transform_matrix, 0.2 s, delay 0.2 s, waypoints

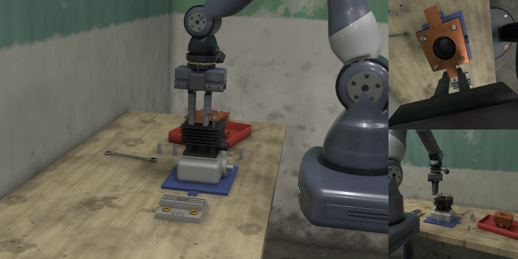R 412 -49 927, 1 0 -100, -100 3 -1, 21. Base. Camera 203 1101 1238, 18 -94 -27, -98 -20 3
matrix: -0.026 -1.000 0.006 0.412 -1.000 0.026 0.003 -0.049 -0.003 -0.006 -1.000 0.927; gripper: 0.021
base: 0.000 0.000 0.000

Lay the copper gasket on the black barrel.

matrix: -0.041 -0.999 0.006 0.412 -0.999 0.041 0.000 -0.049 0.000 -0.006 -1.000 0.910; gripper: 0.035
